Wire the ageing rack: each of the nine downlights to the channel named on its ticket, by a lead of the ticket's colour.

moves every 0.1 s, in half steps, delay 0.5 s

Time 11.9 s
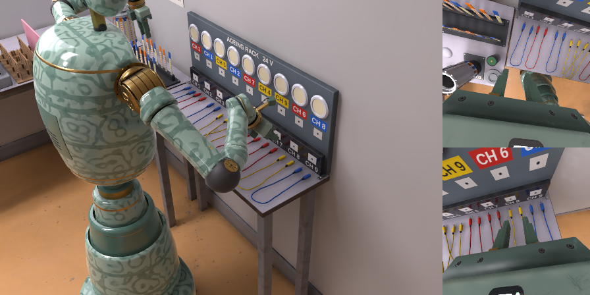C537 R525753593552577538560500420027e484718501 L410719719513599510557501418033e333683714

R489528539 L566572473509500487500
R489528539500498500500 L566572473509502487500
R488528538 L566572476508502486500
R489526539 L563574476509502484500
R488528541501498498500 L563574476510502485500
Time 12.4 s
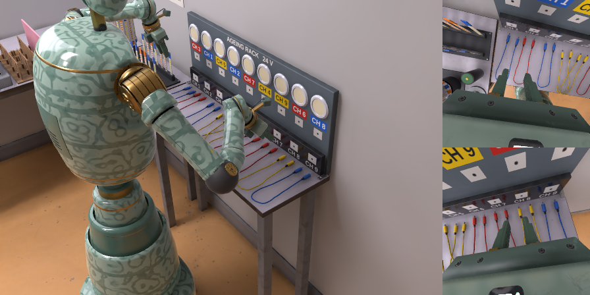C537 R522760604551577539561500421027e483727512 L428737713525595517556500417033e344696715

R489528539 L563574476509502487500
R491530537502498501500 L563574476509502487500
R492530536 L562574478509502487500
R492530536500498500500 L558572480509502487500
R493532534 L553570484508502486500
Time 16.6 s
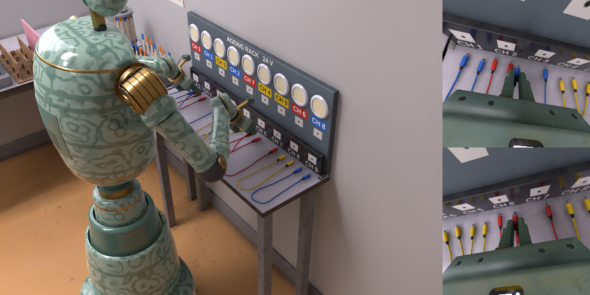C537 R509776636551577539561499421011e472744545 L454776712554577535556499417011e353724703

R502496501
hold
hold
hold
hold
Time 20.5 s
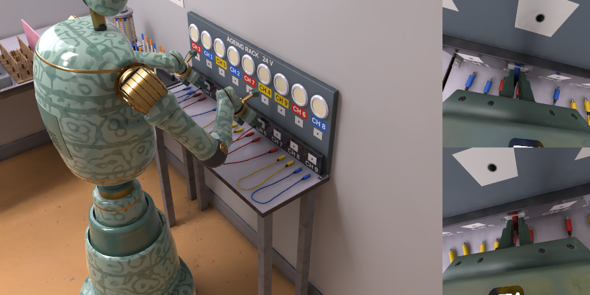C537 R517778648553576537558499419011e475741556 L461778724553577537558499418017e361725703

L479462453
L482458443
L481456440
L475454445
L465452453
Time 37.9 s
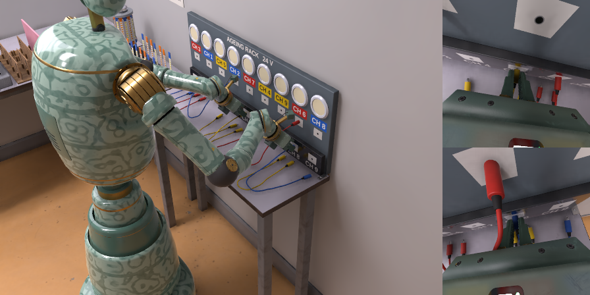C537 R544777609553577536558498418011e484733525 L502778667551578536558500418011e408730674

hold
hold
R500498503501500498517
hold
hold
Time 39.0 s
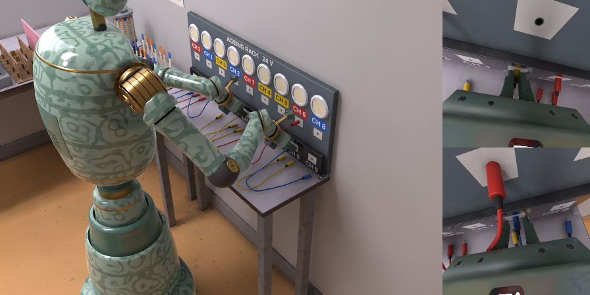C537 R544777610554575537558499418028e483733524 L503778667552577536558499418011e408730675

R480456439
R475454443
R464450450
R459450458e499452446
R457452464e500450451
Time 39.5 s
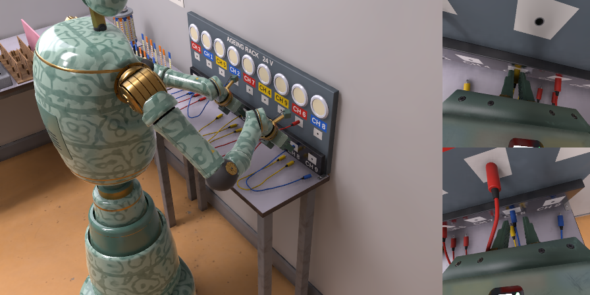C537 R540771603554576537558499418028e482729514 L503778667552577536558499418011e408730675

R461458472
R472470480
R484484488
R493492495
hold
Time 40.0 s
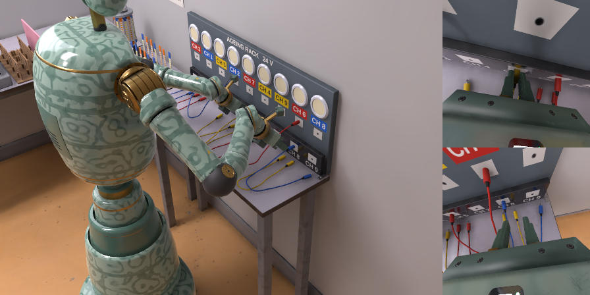C537 R532760590554576537558499418028e482720501 L503778667552577536558499418011e408730675

hold
hold
hold
R500500500 L500500500500500500522
hold
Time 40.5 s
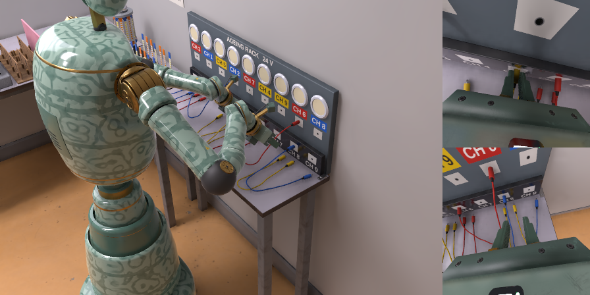C537 R525754586553576537558499419028e482713495 L503778667552577536558499418011e408730675

hold
L498498499
R504502498500500500505 L493494495500496500500
R513510495 L484486491500492500500
R523518492 L474472481501488498500
R533526489 L461460472501486498500
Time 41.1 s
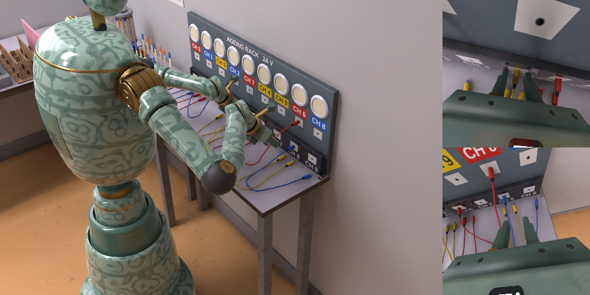C537 R526754586553576537558499419028e482713495 L503778667552577536558499418033e408730675

R538530488 L452450468500484500500
R541534487 L446450469500482500500
R544534487501498498500 L444464489501482498500e474528481
R544536487 L442490520503482500500e464524502
R543536489 L444514548502482501500e457518516
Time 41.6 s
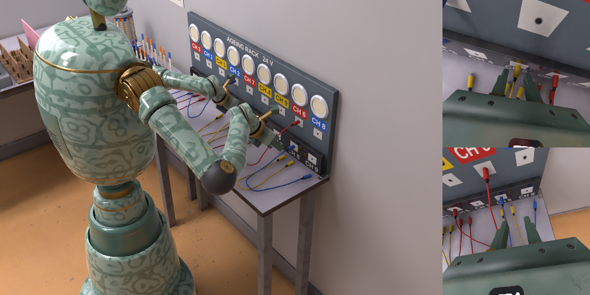C537 R529756585553576537558499419033e482713495 L499774664550577539563499422033e407732674

R544536490 L451528558500480500500e457514523
R543538489 L459538561500480500500e461508524
R539542491 L465544559502482501500e467504523
R535540496 L474546550503482500500
R526542501500498500500 L487544535501482498500
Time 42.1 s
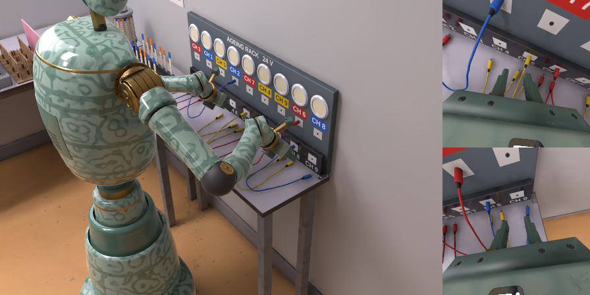C537 R541766582553576538559499419033e482714495 L485767662544577546574499432033e400739671

R517534504 L498534520500484500500
R509522504 L503522510500488500500
R503510502 L502510504
L499504502500498500500
hold
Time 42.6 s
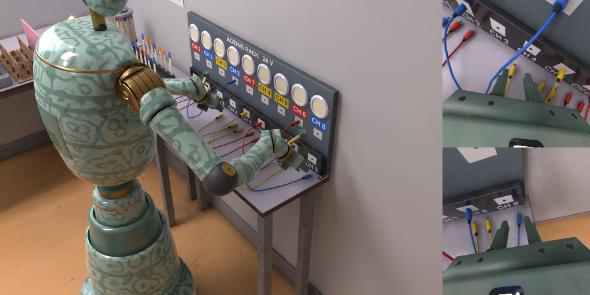C537 R551776580553576538559499419033e482718500 L476777677536576554584499446033e390741676

hold
hold
R504514505 L504512508508500496500
R509528509 L507526515513500492500
R509532509 L506532516513500492500
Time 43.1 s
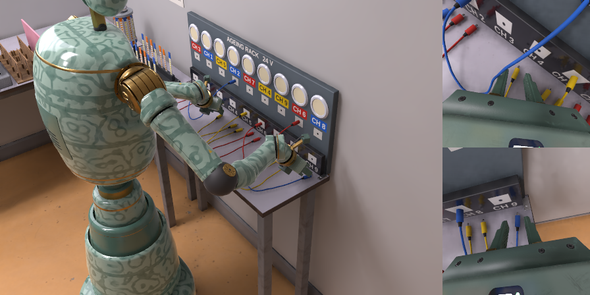C537 R553781581553576538560499420033e482721503 L476782679532576556588499452033e391741674

R505528506 L504526512509500494500
R502520501 L503518507
R502512501 L500512503503500500500
hold
hold
hold
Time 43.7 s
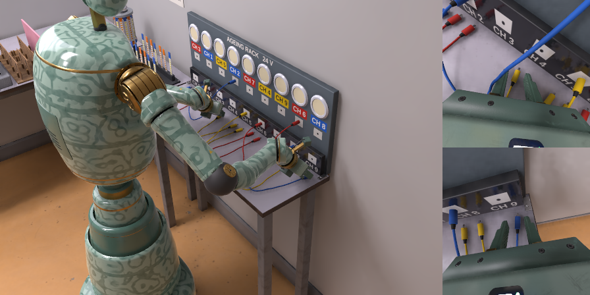C537 R555785582553576538560499420033e482724506 L477786681535571561588498452033e391741674

R500502500500500500467 L500500500500500500467
hold
hold
hold
R498498499 L497500493498502499500
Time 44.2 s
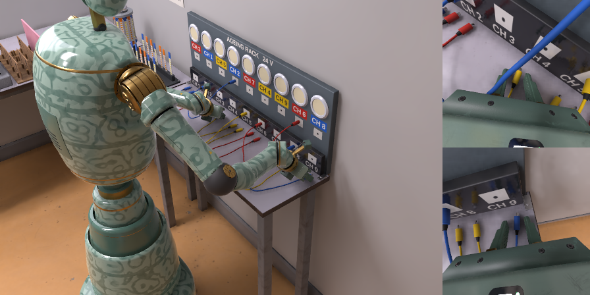C537 R555788582553576538559499420033e482726508 L478789682535569563588499452033e392741674

R497492498 L492498484498506499500e491500509
R497486498 L483496468500510500500
R494480498 L474492454500512500500
R493474495 L471474448500512500500
R492468494 L473448451500512500500
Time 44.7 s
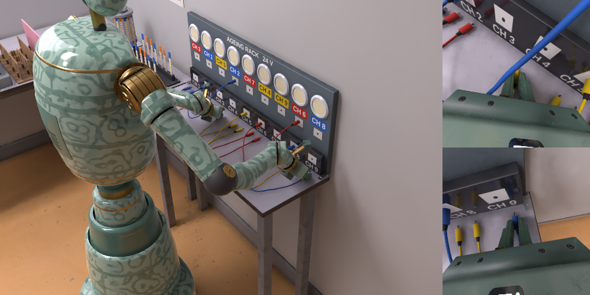C537 R555788582553576538559499420012e482726508 L478789682535569563588499452011e392741674

R491462496 L474424464502510501500e479506502
R491458499 L468410480502510501500
R493456500 L451416492500510500500
R493456500 L428436501500510500500
R492454501 L418448518502510501500e427496537
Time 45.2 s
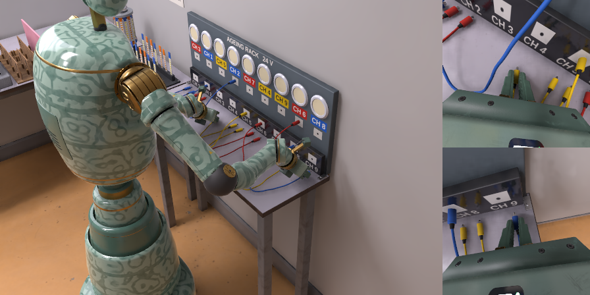C537 R554785582553576538559499420012e482724506 L473787673541569560583498445011e386743674

R492454504 L429446545502510501500e431478559
R494454505 L457446570502512501500
R494454508 L494452584500512500500
R496454509 L528462589500510500500
R499454509 L553472587500510500500e516446563
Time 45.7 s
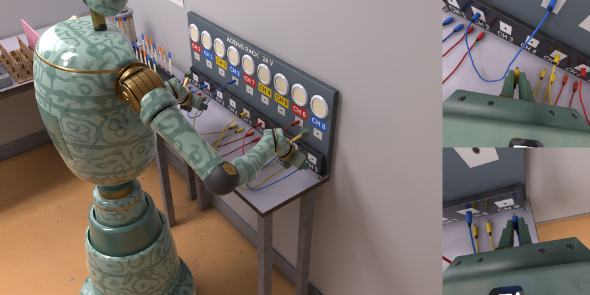C537 R552774581553576538559499420012e483719501 L461767668547569555577498436011e376745676

R500456510 L566480579500512500500e526450550
R501456513 L568486570500512500500e527456539
R508462516 L558492556501512498500
R519478521500502500500 L547500541501512498500
R524492522 L535504527500512500500
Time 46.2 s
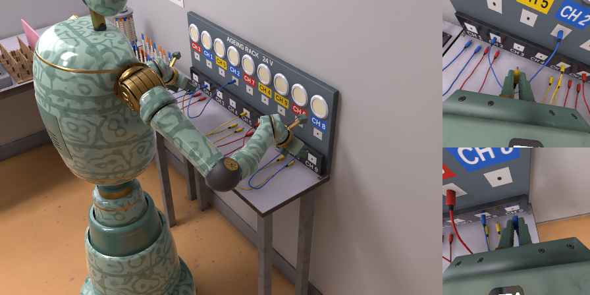C537 R550761583553576538559499419012e486713499 L455755687552569550569499428011e367733696

R520498517 L521504515500510500500
R510500507 L509502504500508500500
R502500501 L503500500
L500500500
hold
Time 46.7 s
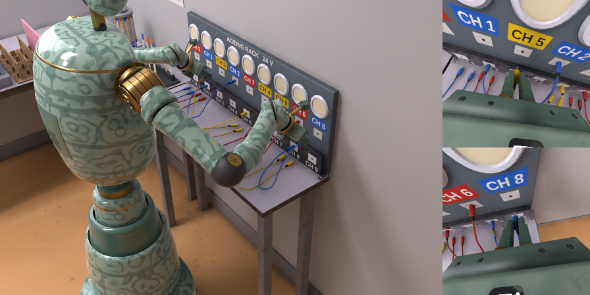C537 R552753586553576538559499419012e488713502 L469752701557569545562499422011e371726702

hold
hold
hold
hold
hold
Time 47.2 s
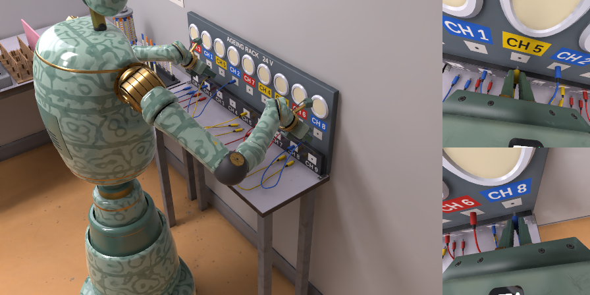C537 R555753589554576537558499419012e489714505 L473753703559569542558499419011e372724703

hold
R507498505 L507498505
R515498510 L516498509
R518498513 L519498511
R515498510 L517498510499502502500
R513498509 L513498509
R512498511 L513498509
R515498510 L513500509
R515498510 L514500512
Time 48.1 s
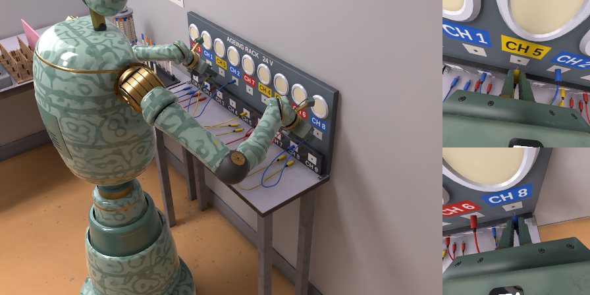C537 R557753590553576537558499419011e490715508 L475753705559569542558499419011e374724703

R518498513 L516500512
R521500515 L520500514
R520500514
hold
R507500505 L505500503
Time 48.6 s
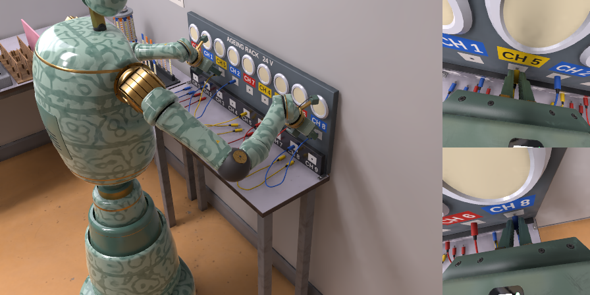C537 R560752592553576537558499419011e492716511 L478753707559570541557500418011e376723703

R500498500 L498500499
L496500499
R499498502
hold
hold
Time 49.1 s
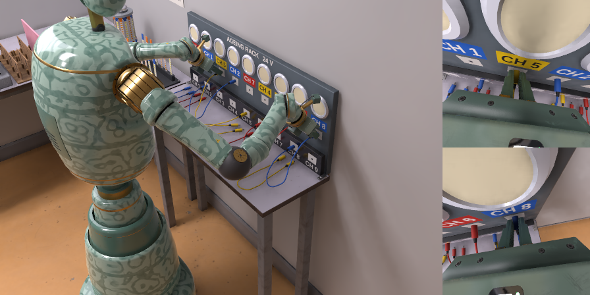C537 R561752593553577536558498419011e493717513 L479753708558570541557500418011e378723703

R500498500501500498517 L498500499500498500515
hold
L498498499500500500500
R500500500500500500500
R498498499 L495494497
R495494497 L487484491e493490510
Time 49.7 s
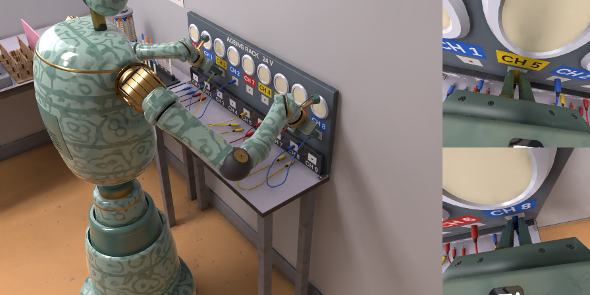C537 R561752593553576537558499419011e492716512 L479753708559569541557499418012e377723703

R492490494 L472476485499500502500e484488513
R490488493 L453470476499502502500
R490488493 L434478472
R490488493 L415494471499500502500
R487488491 L405512479498500503500
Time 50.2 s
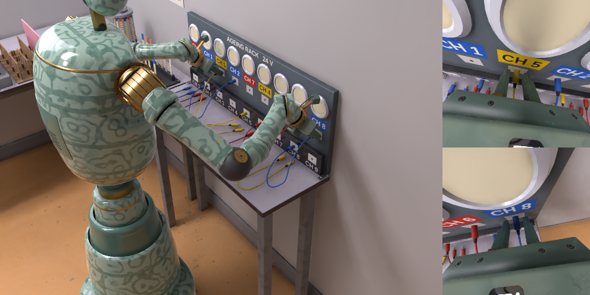C537 R561752593554576537558499419028e492716512 L479753707559569541557499418026e377723703

R483486490 L402524489
R482484487 L407534507
R480484486 L413542526498500503500
R480484486 L424546544
R480486486 L435548560499502502500e430442512
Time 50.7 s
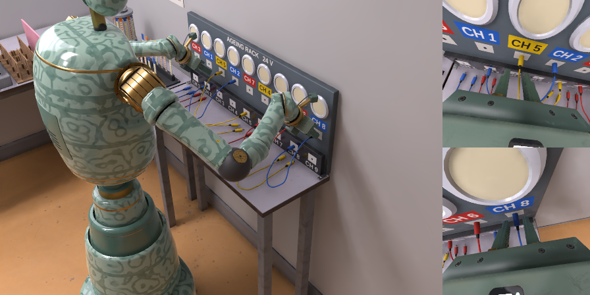C537 R559750591554576537558498419028e492715509 L465748701559570540557499418026e367721706

R480488486 L446550569499502502500
R479490485 L454550578
R477490484 L468546583498500503500
R477490484 L485544587
R479492485 L505542587499500502500
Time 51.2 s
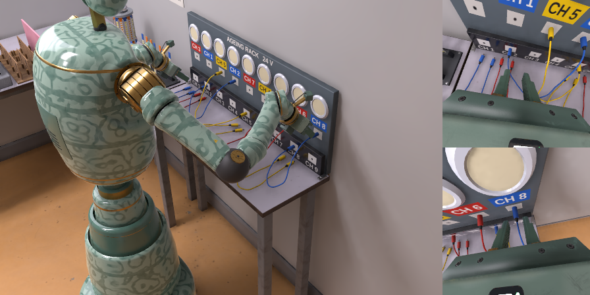C537 R554746588554576537558499419028e490711503 L441758706557572538556499417026e339710708

R482494487501500498500 L520542578499500502500
R484496488 L526540560499500502500
R484496488 L522540535498502503500
R484494488 L514534515
R485494487 L509522504
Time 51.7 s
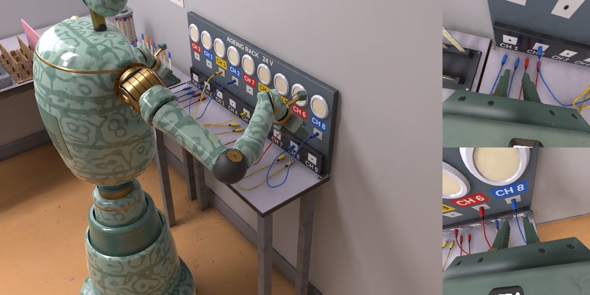C537 R548743584554576537558499419028e489707498 L432769725556574537556499417026e334704709

R484494488 L504512501500500503500
R485496490
R489496492
R493498495
hold
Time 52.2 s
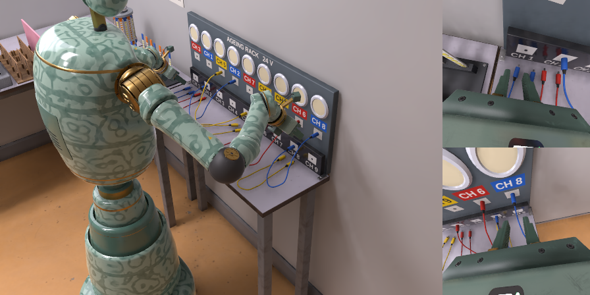C537 R544742581554575538558499419028e487701492 L438781739556575536555499417026e342711709

hold
hold
L508514503498500499503
L514526508
L514532508
